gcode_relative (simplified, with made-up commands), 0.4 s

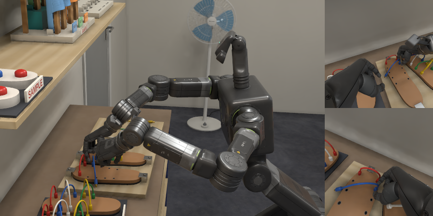R 630 157 66, 5 24 -97, 98 -22 0, 10, tips 15 29 125, 15 65 125, 7 44 74, -10 40 66, -22 39 60. L 555 323 151, -7 -47 -88, -99 15 0, 9, tips 15 -29 124, 15 -64 125, 6 -43 74, -10 -40 66, -22 -39 59. Base. Camera 469 1746 911, -6 -93 -37, -100 5 3

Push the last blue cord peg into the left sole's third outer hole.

T1 G91 G1 X-0.7 Y-0.1 Z2.0
